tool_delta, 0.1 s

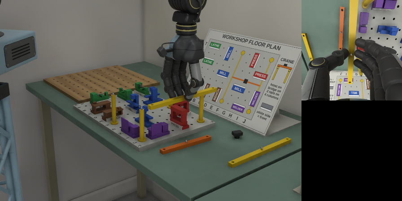R 99 398 1143, -1 100 1, -59 -1 81, 12, tips 0 -19 176, 30 16 178, 0 16 178, -30 16 178. Camera 539, 0 35 94, 100 0 0

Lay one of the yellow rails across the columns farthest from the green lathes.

R504531498499501500488t500506498i500497499m500497499r500497499
